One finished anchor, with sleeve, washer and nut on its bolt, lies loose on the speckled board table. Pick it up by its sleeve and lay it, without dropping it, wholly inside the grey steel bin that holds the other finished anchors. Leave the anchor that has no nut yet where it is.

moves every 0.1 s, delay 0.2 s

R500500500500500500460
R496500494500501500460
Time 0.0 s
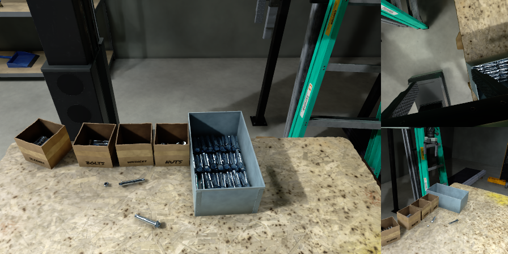C541 R555593473499600501503501400110e535526486

R488500485500502500460
R479500473500503500500
R472500463500504500500
R468500457500505500466
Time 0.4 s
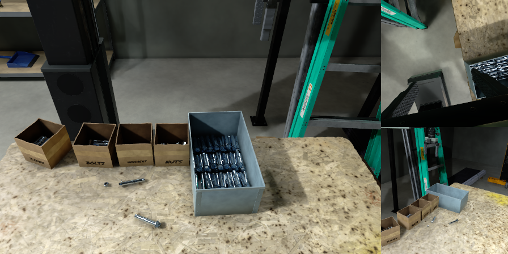C541 R552593469499600501502501400096e533526483

R466500455499505500500
R465500455499505501500
R465500455499505501500
R466500454499506501500
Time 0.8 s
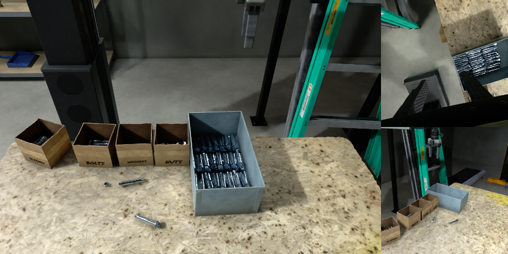C541 R538593451500600501494501400070e521526469

R466500454499506500500
R466500454500505500500
R465500455500505501500
R465500454499505501500
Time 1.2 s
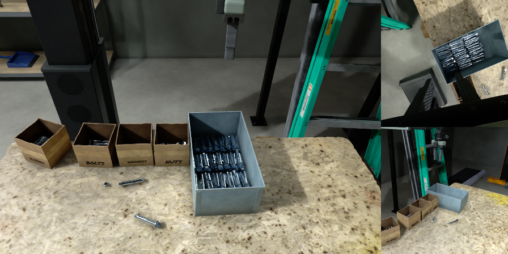C541 R523593431500600501486501401046e510526452

R466500454499505501500
R466500455499505501500
R466500455499506500500
R466500455499506500500
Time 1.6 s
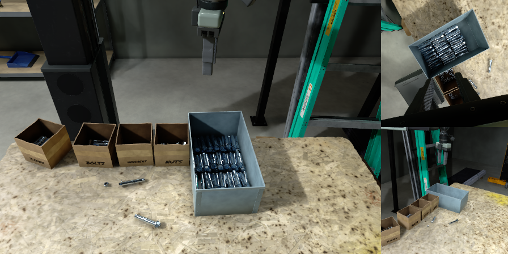C541 R508593411500600501479501402046e498526434

R466500455499505501500
R466500454500505501500
R466500454500505500500
R465500455499505500500
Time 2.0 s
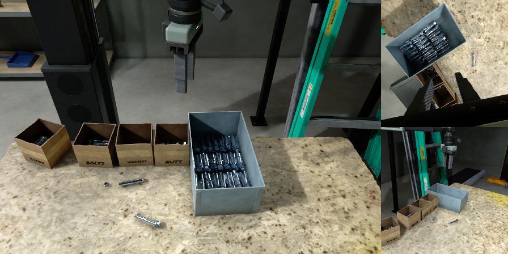C541 R493593392500600501471501404046e486526417

R466500455499505501500
R468500458499505501500
R472500462499505500500
R477500470499504500500
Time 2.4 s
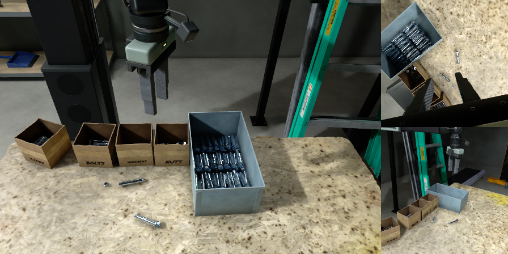C541 R479593372500600501464501407046e474526398

R484500479
R491500488500501501500
R496500495
hold
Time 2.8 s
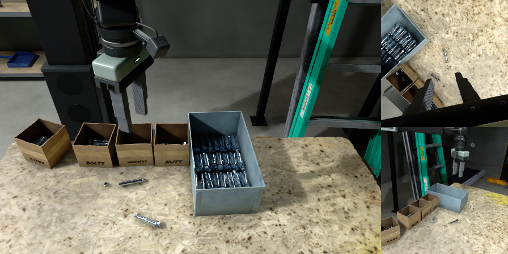C541 R470593361500600501459501409046e465526385

hold
hold
R501501500
R501504500
R500508500e499508501
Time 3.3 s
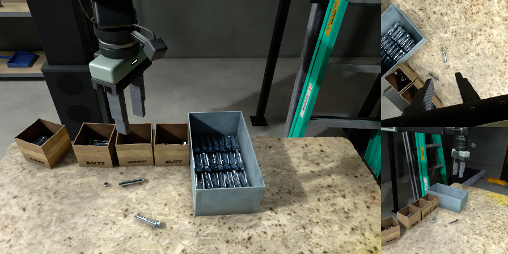C541 R469593360499600501459501409046e465526384

R500512500e499512501
R500516500e499516501
R500520500e499519501
R500523500e499522501
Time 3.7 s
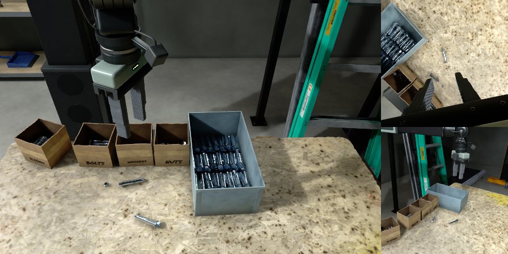C541 R469596360499600501459501409046e465529384

R500526500e499522501
R500529500e499522501
R500529500e499522501
R500528500e499522501
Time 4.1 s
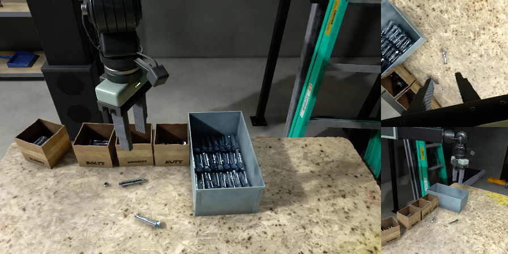C541 R469605360499600501459501409046e465538384

R500529500e500522501
R500528500e500522501
R500528500e500522501
R500528500e500522501
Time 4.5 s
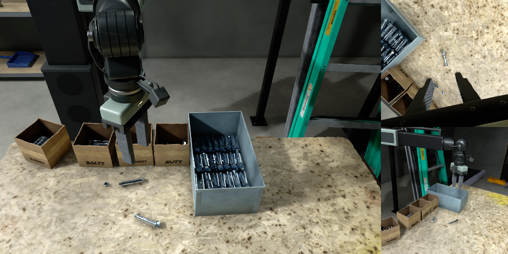C541 R469615360499600501459501409046e465548384

R500528500e499522501
R500528500e499522501
R500528500e500522501
R501528500e500522501
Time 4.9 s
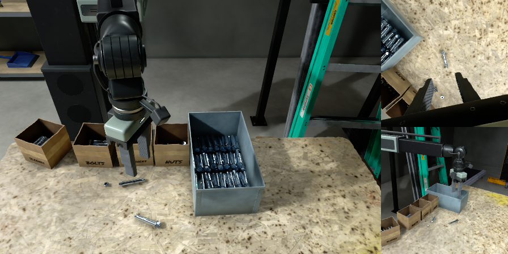C541 R469625360499600501459501409046e465558384

R501529500e500522501
R500529500e499522501
R500529501e499522501
R500528501e499522501
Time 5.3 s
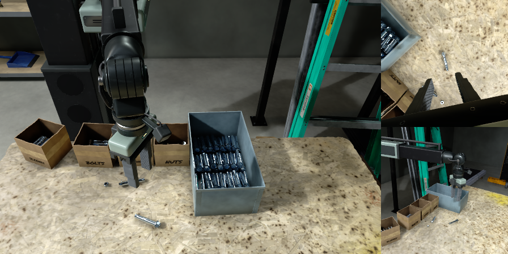C541 R469635360499600501459501409046e465568384

R500528500e499522501
R500529499e499522500
R500528500e499522500
R500528500e499522501
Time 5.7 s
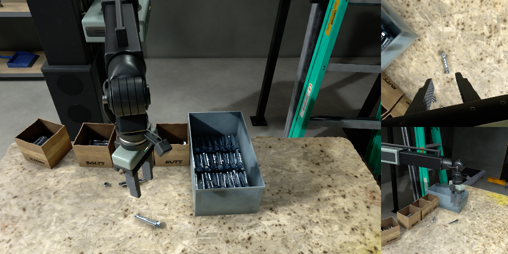C541 R469645360499600501459501409046e465578384

R500529500e499522501
R500528500e499522501
R500529500e499522501
R500528500e499522501
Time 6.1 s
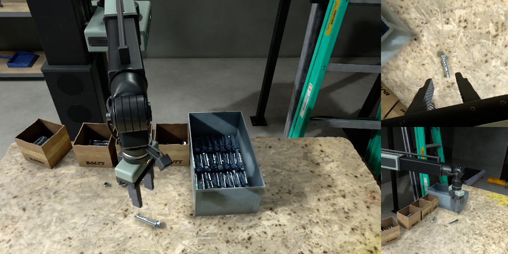C541 R469655360499600501459501409046e465588384

R500528500e499522501
R500526500e499522501
R500522500e500522501
R500516500e500516501
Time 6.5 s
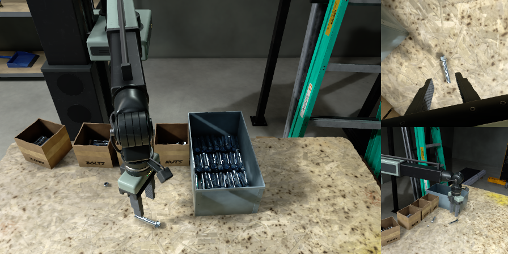C541 R469665360499600501459501409046e465598384

R500509500e500510501
R500504500e499504501
hold
hold
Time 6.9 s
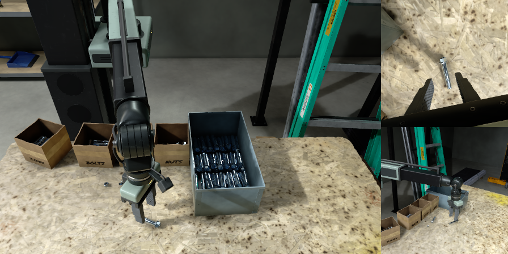C541 R469672360499600501459501409046e465605384

hold
R500502500
R500509500e500509501
R501517500e500517501
R501520500e500521501
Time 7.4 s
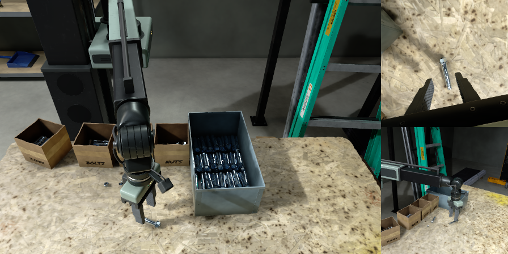C541 R469673360499600501459501409046e465606384

R500518500e499518501
R500510500e499510501
hold
hold
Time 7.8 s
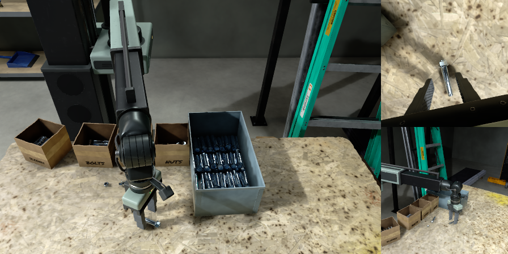C541 R469680360499600501459501409046e465613384

hold
hold
R501500497500500500460
R502500495500500500460
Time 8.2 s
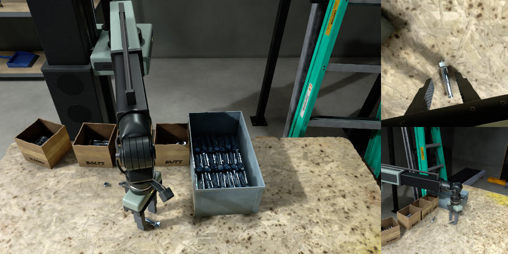C541 R469681360499600501459501409046e465614384

R501500496500500500460
hold
hold
R500500500500500500477
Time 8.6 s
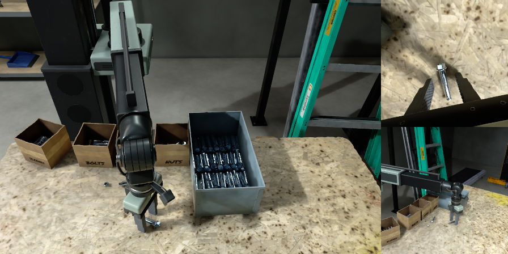C541 R470681359499600501459501409038e465614382

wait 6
R500498500
R500494500e500494501
R500487500e500487501
R500480500e500481501
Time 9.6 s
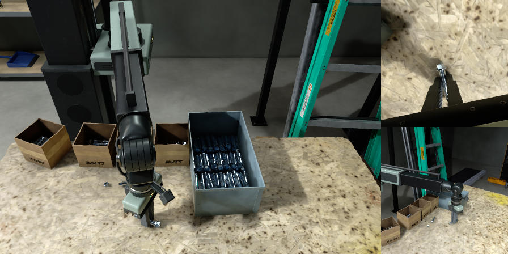C541 R470681359499600501459501409011e465614382

R500474500e500478501
R500470500e500477501
R500470500e500478501
R501470500e500478501
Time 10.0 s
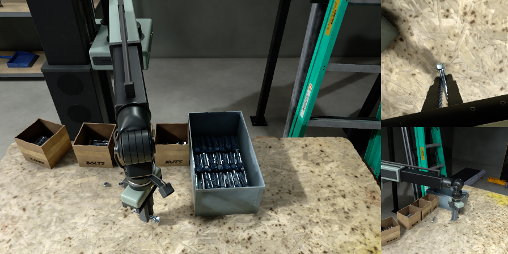C541 R470674359499600501459501409011e465606382

R501471500e500478501
R500471500e499478501
R500470500e499478501
R500471500e499478501
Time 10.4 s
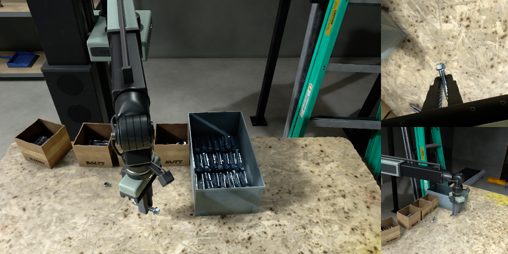C541 R470663359499600501459501409011e465596382

R500471500e499478501
R500471500e499478501
R500473500e499478501
R500477500e499478501
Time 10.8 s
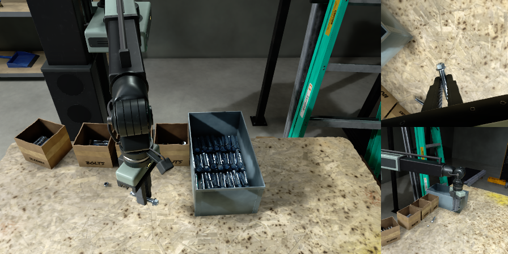C541 R470653359499600501459501409011e465586382

R500485500e499486501
hold
hold
hold
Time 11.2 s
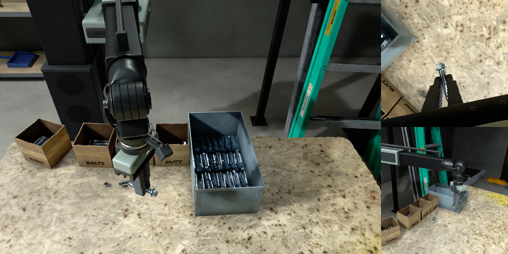C541 R470645359499600501459501409011e465578382

hold
R507500507500504500500
R515500515500509500500
R523500523500513500500
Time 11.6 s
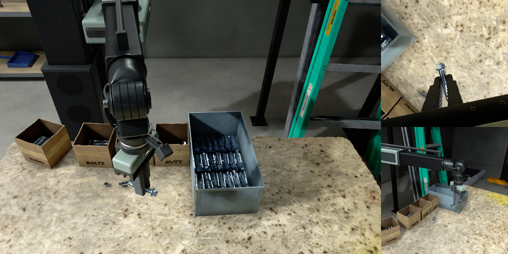C541 R470645359499600501458501409011e465578382

R528500527500516499500
R531500530500518499500
R533500532500519500500
R533500532501520500500
